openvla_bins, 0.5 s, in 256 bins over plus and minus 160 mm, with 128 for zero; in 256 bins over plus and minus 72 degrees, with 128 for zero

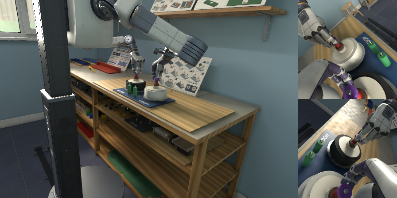R 50 -129 1141, -5 94 32, -58 -29 76, 21, tips 14 29 124, 25 66 126, 6 65 125, -10 43 56, -22 42 51. L -87 -190 1292, -5 94 34, -65 -29 70, 22, tips 18 -29 124, 25 -66 125, 5 -64 125, -10 -42 56, -22 -41 51. Base. Camera 1208, 5 -94 -33

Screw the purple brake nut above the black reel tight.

127 127 127 123 214 159 17 129 124 130 128 130 128 128 130 128 128 128 128 128 128 128 129 128 127 123 212 157 16 127 130 130 128 127 128 128 127 129 128 127 127 128 128 128 128 128 128
